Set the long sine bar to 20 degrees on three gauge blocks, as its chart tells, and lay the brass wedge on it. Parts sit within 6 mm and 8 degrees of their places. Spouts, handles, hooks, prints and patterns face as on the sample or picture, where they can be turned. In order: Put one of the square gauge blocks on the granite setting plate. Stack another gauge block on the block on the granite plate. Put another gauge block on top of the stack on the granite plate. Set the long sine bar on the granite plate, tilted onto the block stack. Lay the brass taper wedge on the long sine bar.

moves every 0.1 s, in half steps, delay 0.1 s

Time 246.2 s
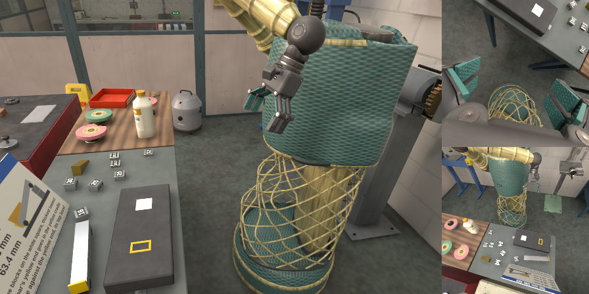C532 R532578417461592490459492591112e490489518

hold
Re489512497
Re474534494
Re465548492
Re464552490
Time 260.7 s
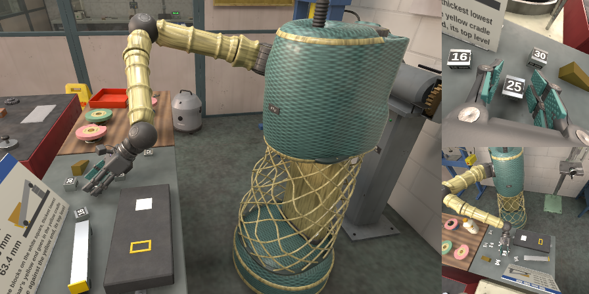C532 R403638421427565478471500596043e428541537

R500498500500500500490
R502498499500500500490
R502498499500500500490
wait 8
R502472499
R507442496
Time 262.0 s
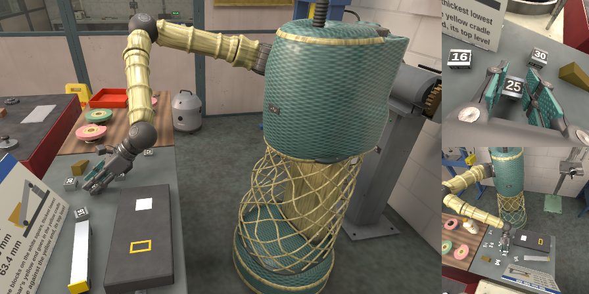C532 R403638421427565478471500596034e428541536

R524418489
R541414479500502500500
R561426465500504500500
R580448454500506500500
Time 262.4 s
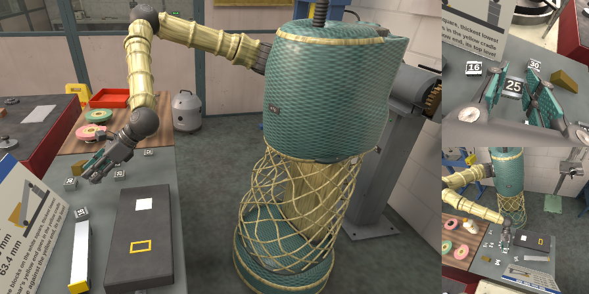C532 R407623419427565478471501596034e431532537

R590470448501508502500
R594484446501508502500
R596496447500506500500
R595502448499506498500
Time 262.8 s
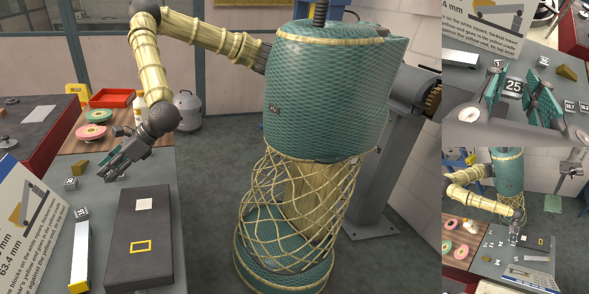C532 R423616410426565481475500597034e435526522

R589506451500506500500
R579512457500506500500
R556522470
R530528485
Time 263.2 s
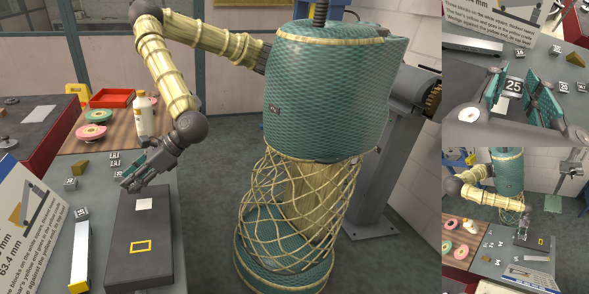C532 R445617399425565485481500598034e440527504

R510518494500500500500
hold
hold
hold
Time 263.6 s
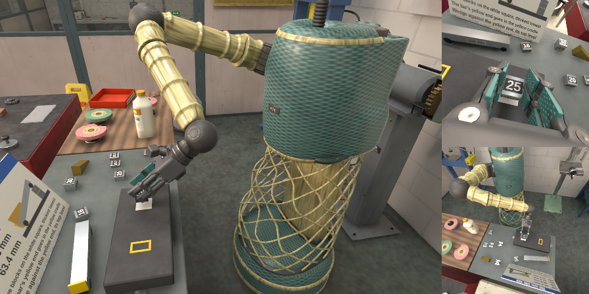C532 R449621396425565486481500598034e441530499

hold
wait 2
R500500500
hold
hold
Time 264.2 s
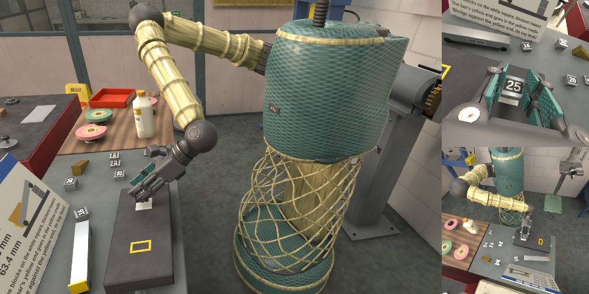C532 R449622396425565485481500598034e441530499

hold
R502510503
R502524503
R502528503
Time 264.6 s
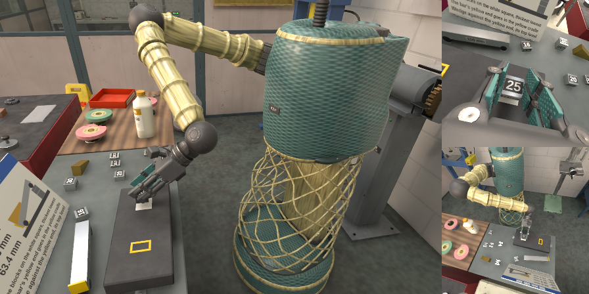C532 R449623397425565485481500598034e441530499

R503520501
R502510499
R502506499500500500522
hold
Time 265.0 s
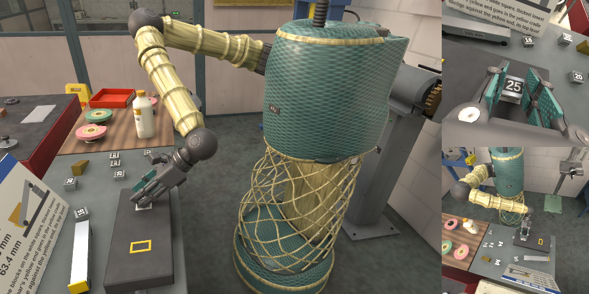C532 R449628397425565485481500598034e441533498

hold
hold
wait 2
R500476500
R496452500500498500500
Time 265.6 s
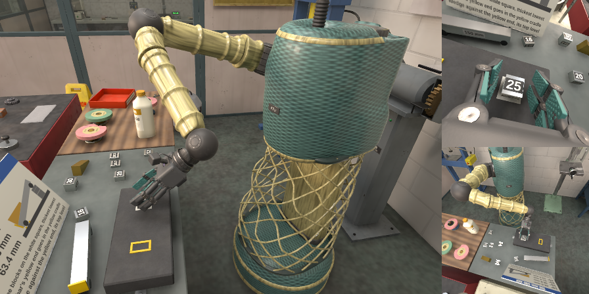C532 R449628397425565485481500598056e441534497

R480448502500494500500
R460462502500488500500
R429482502500480500500
R408498500498474501500
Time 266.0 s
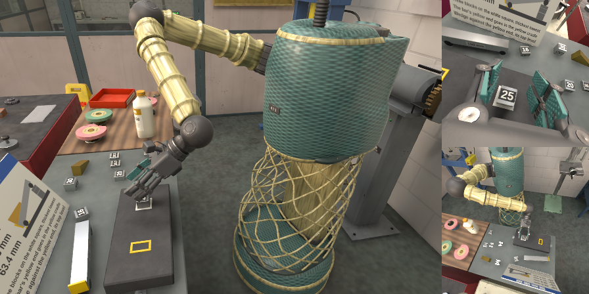C532 R445619397426565482476500597056e440528504

R399510501498470501500
R397516502500470500500
R397520502500470500500
R406522501498470501500
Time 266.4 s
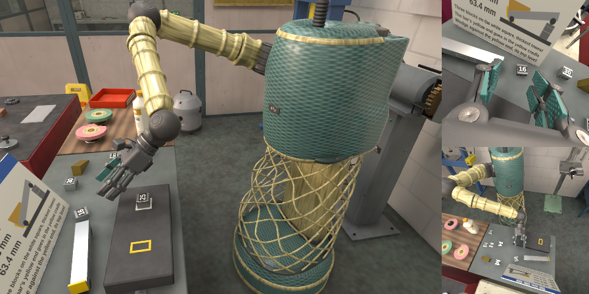C532 R424620397431565467457500590056e435530519

R427524501498478501500
R452526500498484501500
R478518499
R494506501
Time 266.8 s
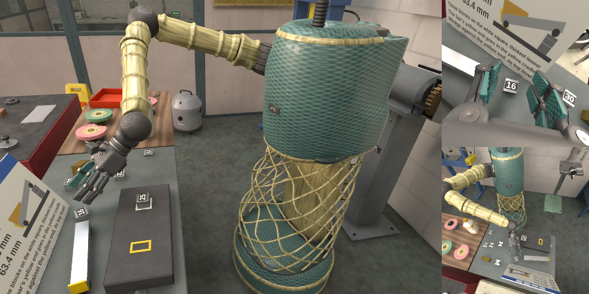C532 R408624396437564456442500582056e431535529

hold
hold
hold
hold
R492522491
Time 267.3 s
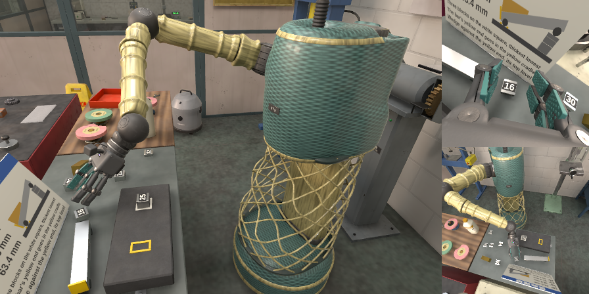C532 R407625397438564455442501581056e431536530

R484546484
R484556484501500497500
R487548489
R495532496
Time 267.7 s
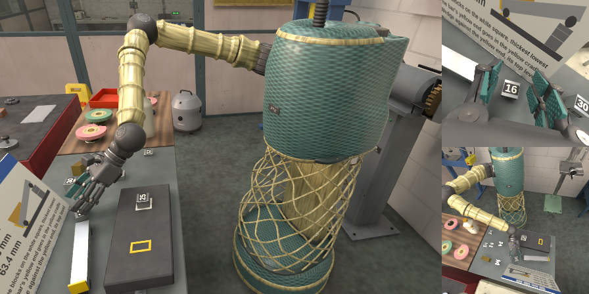C532 R404633394438565455442501581056e430541526

R500522500
R500512500
hold
hold
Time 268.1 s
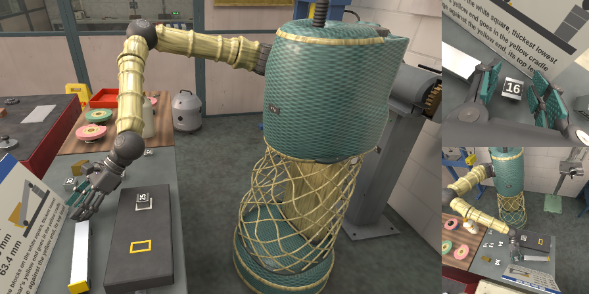C532 R403638393438565455442501581056e429545525

R503500501500500500460
R502500499500500500460
R500500500500500500460
R500500500500500500463
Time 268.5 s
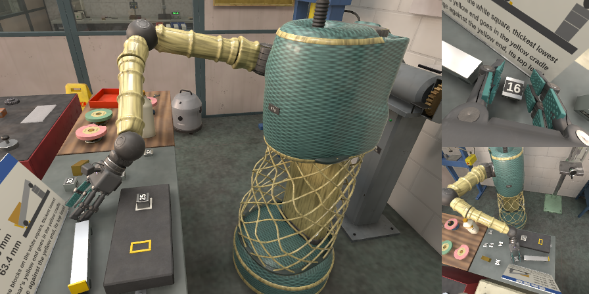C532 R403639393438565455442501581048e429545524

hold
hold
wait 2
R502474499
R503446501500502500500
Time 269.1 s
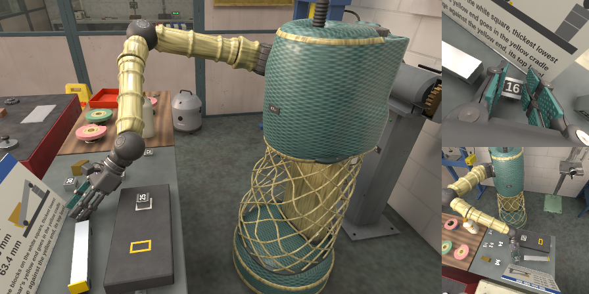C532 R403639393438565455442501581033e429545524

R514420501500504500500
R528406500500508500500
R547410501501514502500
R568426502500518500500
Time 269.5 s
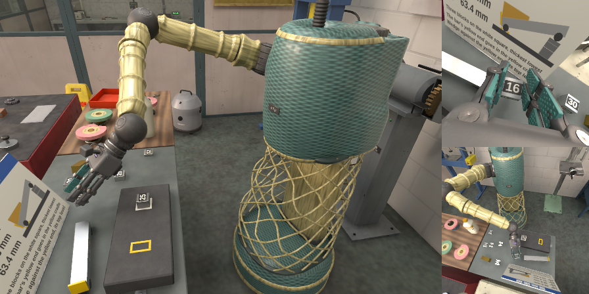C532 R407621394437565458445501584033e431535526

R587448503500524500500
R599468503500526500500
R605484502502528499500
R605492502502528499500
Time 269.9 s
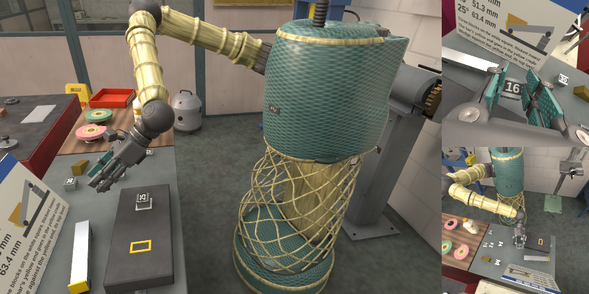C532 R427612395431565469460502592033e436526520

R599500503500528500500
R587506503500524500500
R561520502502516499500
R535526501500510500500
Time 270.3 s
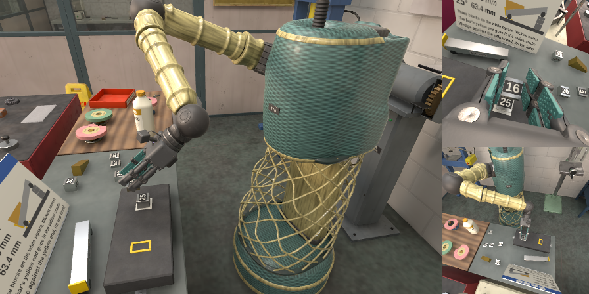C532 R444612396427565481476502597033e441523506

R513520499
R504506500
hold
hold
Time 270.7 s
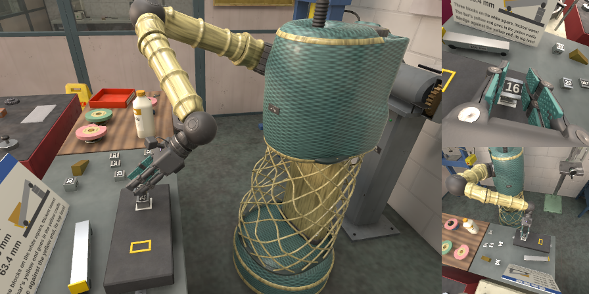C532 R449616396426565484481502598033e442525501

R503512501
R504526502501502502500
R502528503
R501522502
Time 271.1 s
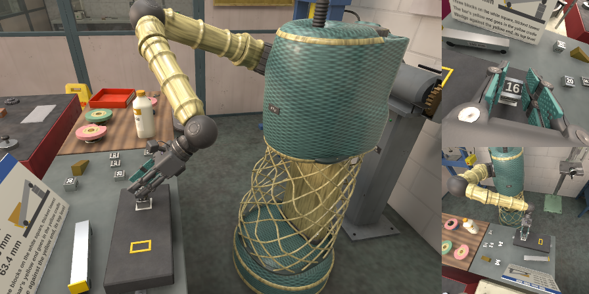C532 R449619397426565485481501598033e442527500

R501512502
R500506500500500500523
R502500499
hold
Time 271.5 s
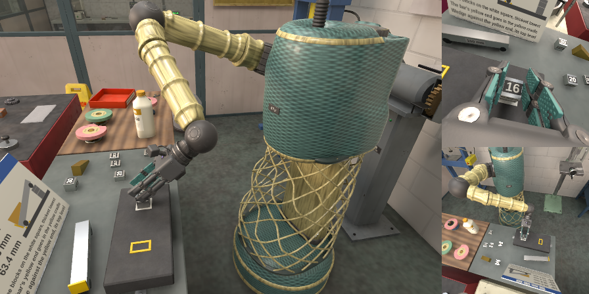C532 R449622397425565485481501598034e442529499

hold
hold
R500500500
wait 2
R498474504500502500500
R492452514499508498500
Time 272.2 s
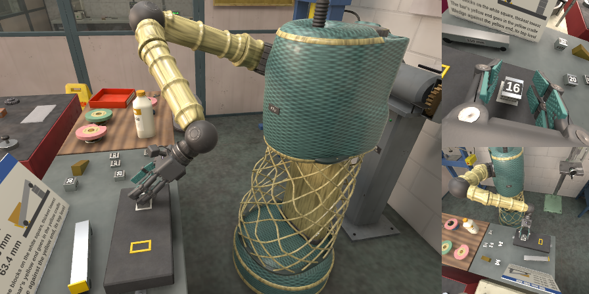C532 R449622397425565485481501598057e442529499

R476448539501522497500
R459462565501538497500
R445478580501548497500
R440494592502554499500
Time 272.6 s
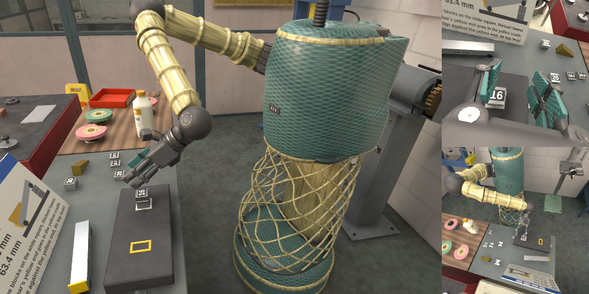C532 R445613403425566494493501600057e441524505

R440506597502556499500
R439512595501558497500e498484529
R439514595501558497500e503476526
R441512594502558499500e506472522
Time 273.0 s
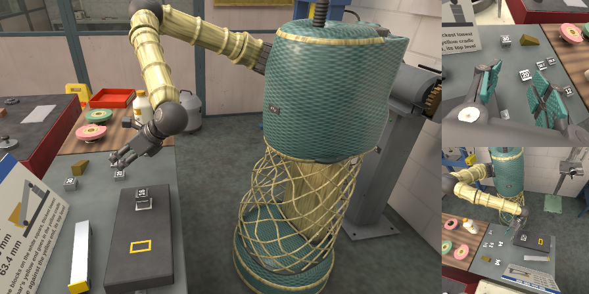C532 R432612422430567523532501595057e439523513

R444516595501556497500e502480527
R441516594499556498500e503478526
R441516594499558498500e508474521
R443518593499556498500e503482521
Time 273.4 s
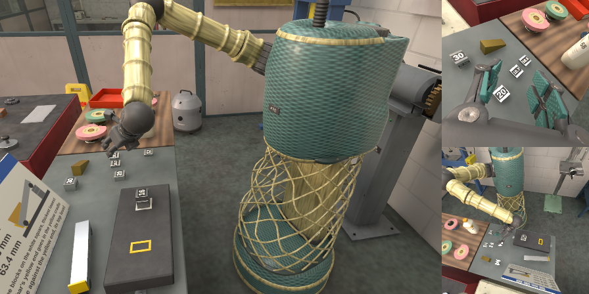C532 R417616445449569552572500570057e439518519

R444522588499554498500e493502527
R449530583500550500500e495502519
R463538560500536500500e495508507
R480536533500520500500e492516502
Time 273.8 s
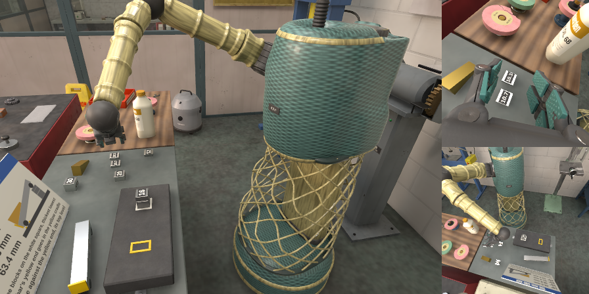C532 R406620462472570566592499539057e439516524

R494524513500508500500
hold
hold
hold
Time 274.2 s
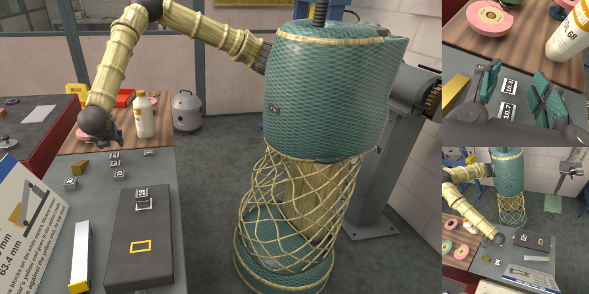C532 R402627468482570569596499526057e438519525

hold
hold
R496518509496502500500
R494536517493502500500
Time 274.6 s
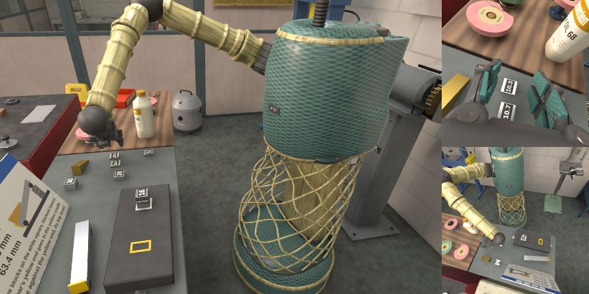C532 R402626468481570569596499527057e438519525

R495542519493500500500
R496538514493500500500
R500532507
R500526504497500499500
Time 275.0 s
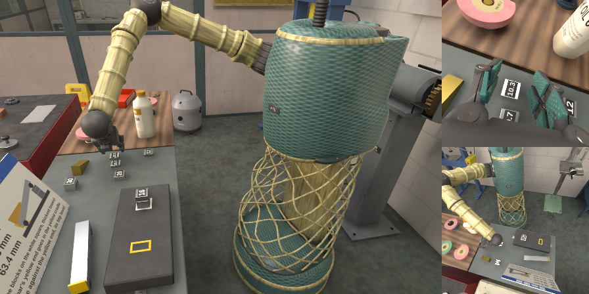C532 R401635472482574565597500526057e435522528

R500520500
R500514500
hold
hold
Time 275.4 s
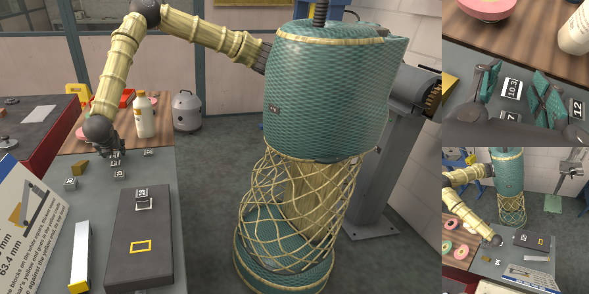C532 R401639472483574564597500526057e434525528

R502498499498500501460
R500500500500500500460
R500500500500500500460
R502500499500500500466
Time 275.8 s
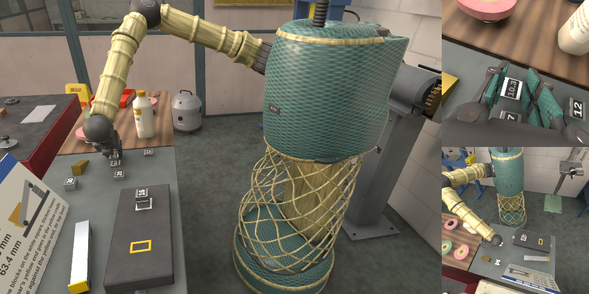C532 R401639472483575564597500526033e434525528

hold
R500500500
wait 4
R502474499
R502448496
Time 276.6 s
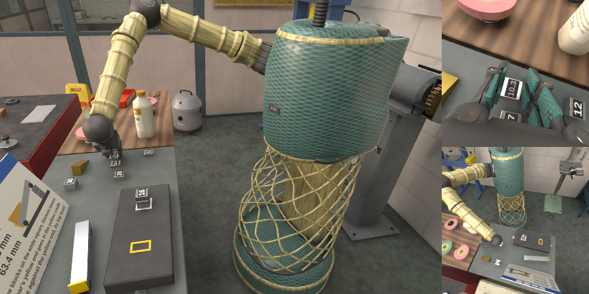C532 R401639472483575564597501526033e434525528

R507420489
R514406480500502500500e518456508
R523408464e520458495
R531420450e525458472
